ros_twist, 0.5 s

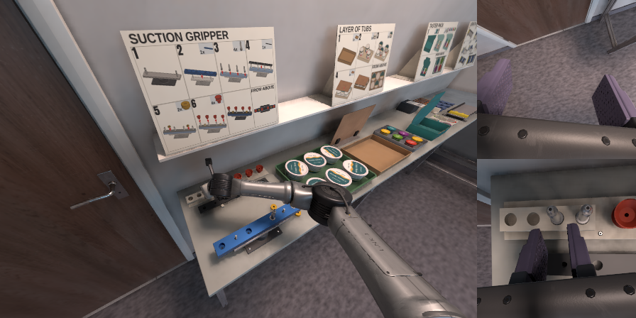R 678 -96 90, 64 14 -75, 21 -98 0, 26. L 293 457 370, 62 -4 -79, -34 -91 -22, 94. Base. Head -24 42. Camera 237 -34 640, 68 -30 -67, -41 -91 0

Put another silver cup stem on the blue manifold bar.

right_twist: {linear: {x: 0.079, y: 0.020, z: -0.064}, angular: {x: 0.00, y: -0.01, z: 0.00}}
right_gripper: {position: 0.026}
left_twist: {linear: {x: 0.000, y: 0.000, z: 0.000}, angular: {x: 0.00, y: 0.00, z: 0.00}}
left_gripper: {position: 0.094}
cmd_vel: {linear: {x: 0.000, y: 0.000}, angular: {z: 0.000}}
head: {pan: 0.00, tilt: 0.00}
